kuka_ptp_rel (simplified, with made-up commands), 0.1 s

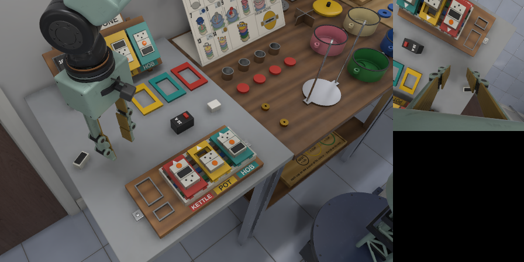R joints 42 52 83 0 46 28, 697 -592 101, -2 2 -100, 94 34 -1, 56. Torso joints 146. Base. Camera 829 -112 747, -38 -48 -79, -80 61 1

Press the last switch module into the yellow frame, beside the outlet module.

PTP_REL {A1 -0.04, A2 2.33, A3 -4.85, A4 -0.01, A5 2.54, A6 -2.30}
